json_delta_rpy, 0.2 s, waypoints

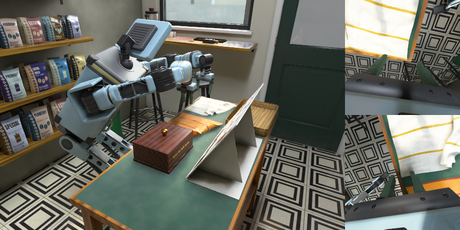R 482 131 57, 7 16 -98, 92 -39 1, 40. L 570 339 58, -1 1 -100, -92 39 1, 80. Base. Camera 609 -1182 606, -15 89 -44, 99 17 1

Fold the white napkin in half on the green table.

{"right": {"position": {"x": 0.8, "y": -4.9, "z": -30.0}}, "left": {"position": {"x": -4.1, "y": -5.8, "z": -25.0}, "rotation": {"roll": -0.6, "pitch": 0.0, "yaw": 0.4}, "grip": 0.37}, "base": {"forward": 0.1, "left": 0.2, "turn_left": 0.0}}
